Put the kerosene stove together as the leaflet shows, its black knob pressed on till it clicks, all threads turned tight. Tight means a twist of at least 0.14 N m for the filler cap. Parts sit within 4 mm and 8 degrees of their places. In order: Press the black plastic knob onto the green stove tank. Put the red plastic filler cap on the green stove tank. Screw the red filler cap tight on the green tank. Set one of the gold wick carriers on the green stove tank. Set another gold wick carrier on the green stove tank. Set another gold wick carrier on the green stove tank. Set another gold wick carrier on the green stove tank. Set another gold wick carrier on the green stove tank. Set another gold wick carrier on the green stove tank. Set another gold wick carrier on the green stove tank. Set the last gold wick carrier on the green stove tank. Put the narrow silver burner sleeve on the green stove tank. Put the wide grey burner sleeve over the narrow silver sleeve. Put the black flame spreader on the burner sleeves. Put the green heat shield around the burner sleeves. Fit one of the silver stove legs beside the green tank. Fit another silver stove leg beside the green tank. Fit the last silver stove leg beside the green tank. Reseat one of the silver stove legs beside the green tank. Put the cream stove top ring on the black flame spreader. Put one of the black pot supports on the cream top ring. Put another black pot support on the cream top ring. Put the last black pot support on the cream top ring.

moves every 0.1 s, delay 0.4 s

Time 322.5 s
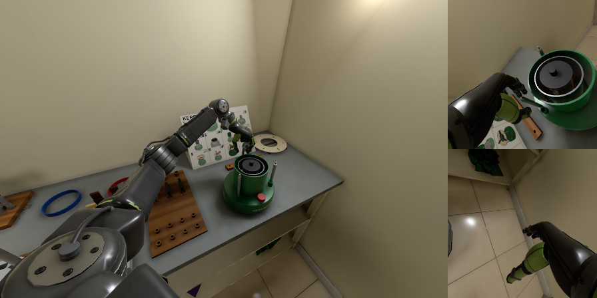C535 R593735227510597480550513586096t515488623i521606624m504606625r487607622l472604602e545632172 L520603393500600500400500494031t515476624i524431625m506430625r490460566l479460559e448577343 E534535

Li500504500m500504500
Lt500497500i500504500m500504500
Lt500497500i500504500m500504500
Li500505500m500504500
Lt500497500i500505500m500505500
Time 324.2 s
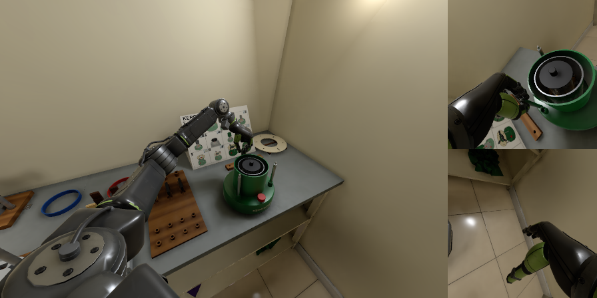C535 R593735227510597480550513586096t515488623i521606624m504606625r487607622l472604602e545632172 L520603393500600500400500495005t515466624i524446625m507446625r490460565l479460559e448577343 E534535

Lt501490497i498507498r500500497l500500498
Ll500500498
L500495498r500499497l500500498
L500487499
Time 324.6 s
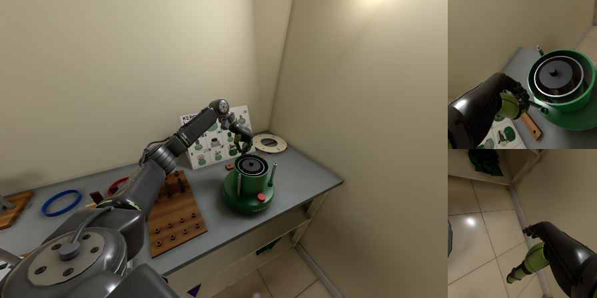C535 R593735227510597480550513586096t515488623i521606624m504606625r487607622l472604602e545632172 L520603393500600500400500495003t515464624i524447625m506447625r490460561l479460555e448577343 E534535

L500482499r500499498l500499498
L500481498
L499484498
L498489498r500499499
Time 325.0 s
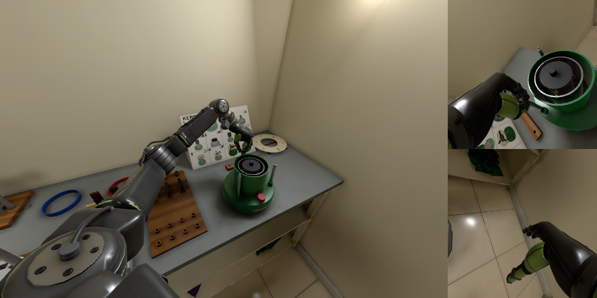C535 R593735227510597480550513586096t515488623i521606624m504606625r487607622l472604602e545632172 L520602393500600500400500495003t515465624i524447626m506447625r490459558l479460553e448577343 E534535

L495493496
L490497494500500501500
L490499495r499498499
L494499497
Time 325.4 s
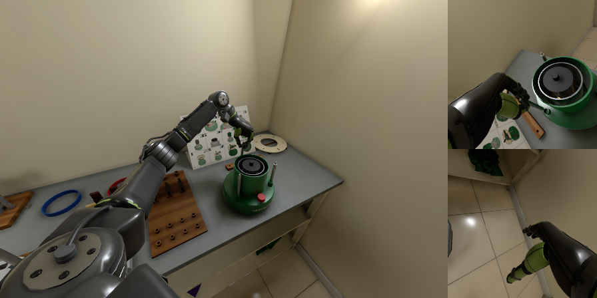C535 R592735227510597480550513586096t515488623i521606624m504606625r487607622l472604602e545632172 L520595393500600500400500495003t515465624i524447626m506447625r490459557l478459551e449574344 E534535

L498499498
hold
hold
hold
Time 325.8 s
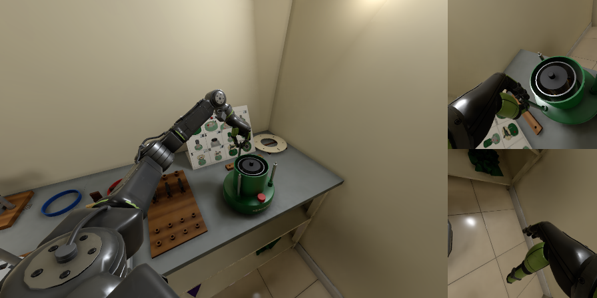C535 R593735227510597480550513586096t515488623i521606624m504606625r487607622l472604602e545632172 L517595391499600500400499495003t515465624i524447626m506447625r490457556l478459551e446574343 E534535

hold
hold
hold
hold
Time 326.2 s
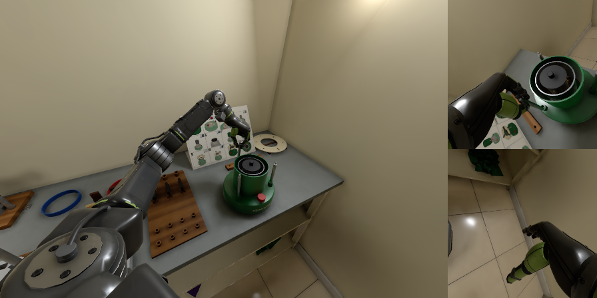C535 R593735227510597479550513586096t515488623i521606624m504606625r487607622l472604602e545632172 L516595391499600500400499495003t515465624i524447626m506447625r489457556l478459551e445574343 E534535

L500502498499500498500
L500506498498500497500
L500510498
L500511499500500499500
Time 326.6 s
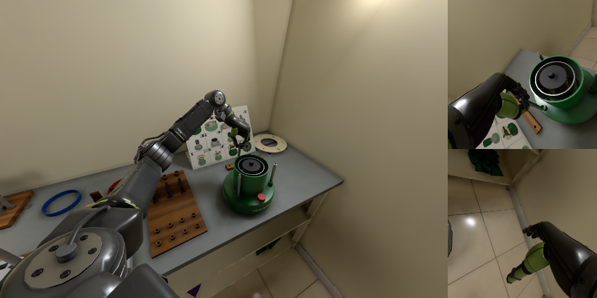C535 R593735227510597480550513586096t515488623i521606624m504606625r487607622l472604602e545632172 L516595391499600500400499495003t515465624i524447626m506447625r489457556l478459551e445574343 E534535

L500512499
L500510499
L500507498
hold
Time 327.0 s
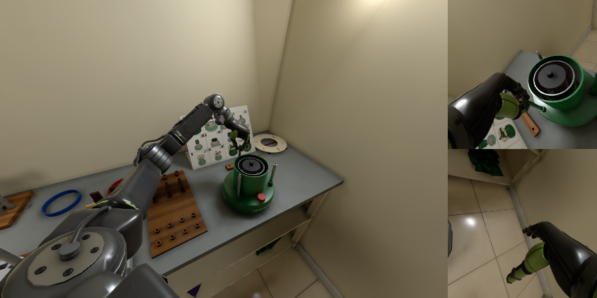C535 R593735227510597480550513586096t515488623i521606624m504606625r487607622l472604602e545632172 L517599391502600498400502495003t515465624i524447626m506447625r489457556l478459551e444576343 E534535

L500499499
hold
hold
hold
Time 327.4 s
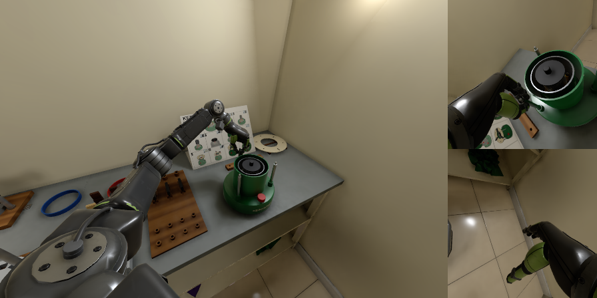C535 R593735227510597480550513586096t515488623i521606624m504606625r487607622l472604602e545632172 L517603391502600498400502495003t515465624i524447626m506447625r489457556l478459551e443579342 E534535

Lt501495499i499504499m500502499
Lt500501500i500501500m500501500
L500498498t500502500i500498500m500498500
L500497499t500504500i500496500m500495500
Lt500510500i500485500m500486500r500501502l500501501
L500495499t500512500i499483499m500484500r501504504l501503503
L500485498t500506500i499489499m500490500r500501505l501502505
L500474498t500501500r500501503
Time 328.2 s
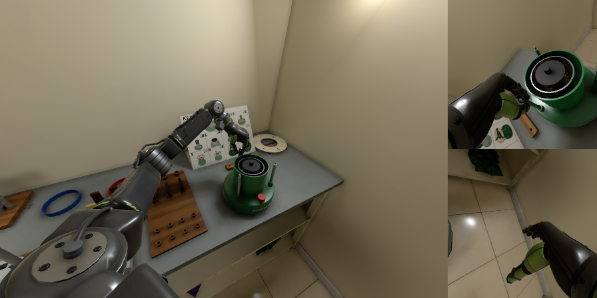C535 R593735227510597480550513586096t515488623i521606624m504606625r487607622l472604602e545632172 L517603391502600498400502495006t515467624i524446626m506446625r489457556l478459551e443579342 E534535

L500469498r500499505
L500469498i500501500l500500502
L500471498
L499476498r500500502l500500502
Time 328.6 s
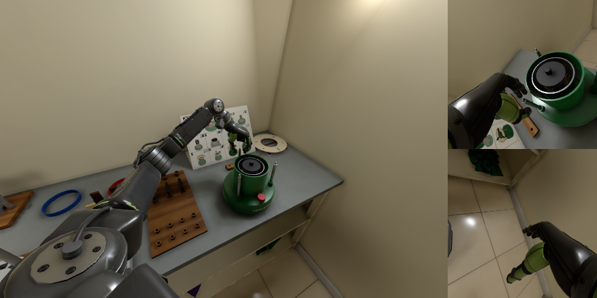C535 R593735227510597480550513586096t515488623i521606624m504606625r487607622l472604602e545632172 L517600391502600498400502495032t515477624i523430625m506431625r490459559l479461554e444577342 E534535

L499485499
L500494499r500501501l501500502
Lr500501501
hold
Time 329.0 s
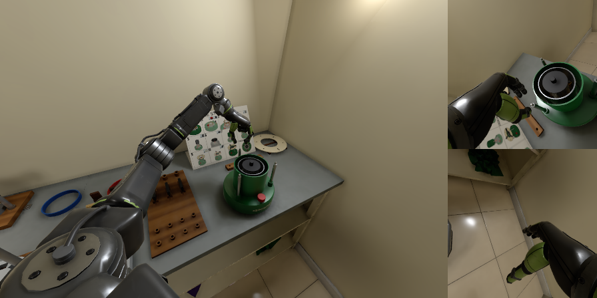C535 R593735227510597480550513586096t515488623i521606624m504606625r487607622l472604602e545632172 L517589391502600498400502494031t515476624i523430625m506431625r490459564l478461557e446572344 E534535

hold
B498497500
B494490500
B489481500
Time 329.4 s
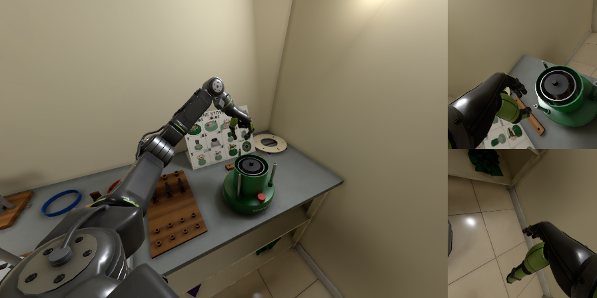C535 R593735227510597480550513586096t515488623i521606624m504606625r487607622l472604602e545632172 L517584391502600498400502494030t515476624i523431625m506431625r490459566l479461559e447570344 E534535

B484472500
B480465500
B476458500
B473453500
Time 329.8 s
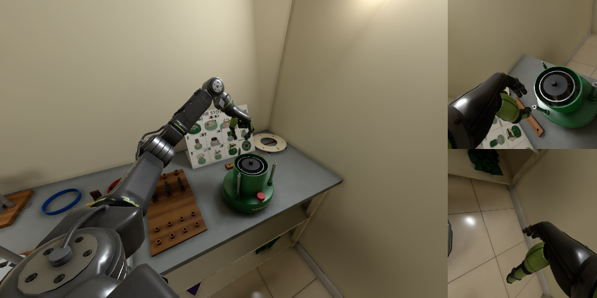C536 R593734226510597479550513586096t515488623i521606624m504606625r487607622l472604602e545632171 L517585390503600498400503494030t515476624i523431625m506431625r490460566l479461559e448570344 E534535

B470448500
B468445500
B467443500
B466441500
